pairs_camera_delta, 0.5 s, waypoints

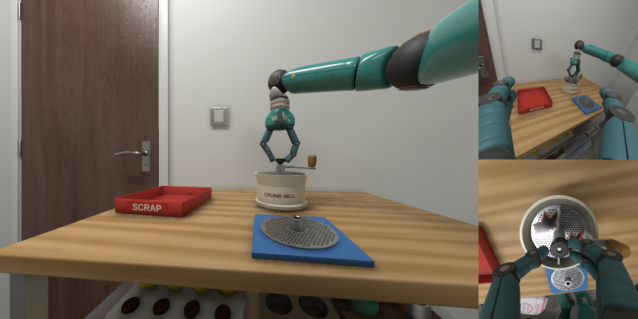R 127 -7 500, 0 100 0, 97 0 -23, 30, tips 0 -23 145, 12 22 146, -12 25 147. L -308 -177 145, 59 7 81, 81 -8 -58, 126, tips 0 75 145, 12 -74 147, -12 -74 147. Base. Head -25 0. Camera 142, 0 -100 0

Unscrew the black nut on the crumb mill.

R: position x=+1 y=+0 z=+1 rotation rx=+0.0 ry=+59.9 rz=+0.1 grip=+3 thumb thumb_x=+0 thumb_y=-2 thumb_z=+1 index index_x=+0 index_y=+2 index_z=+1 middle middle_x=+0 middle_y=+0 middle_z=+0 | L: position x=+0 y=+0 z=+0 | base forward=+0 left=+0 turn_left=+0.0 | head pan=+0.0 tilt=-0.1
